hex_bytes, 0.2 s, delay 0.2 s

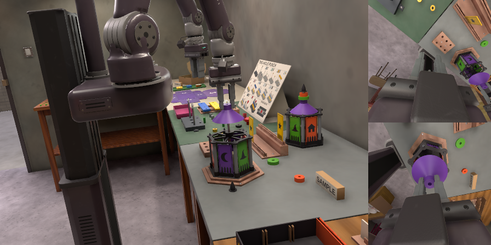R 111 239 1000, 0 100 0, 100 0 3, 24. L 40 178 1321, 0 100 0, 63 0 -78, 26. Base. Camera 475, -3 27 96, 99 11 0

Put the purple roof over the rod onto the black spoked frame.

7FC7FD833819810800D12800800800800800800B81800800800
